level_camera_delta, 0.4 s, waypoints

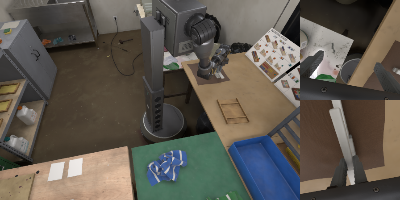R 575 964 1106, 3 99 -13, 98 0 18, 15. L 524 922 1436, 0 100 0, 37 0 -93, 110. Base. Camera 1864, -3 77 63, 100 4 0

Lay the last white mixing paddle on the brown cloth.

R495508537501500500485 L500500500 B500500500
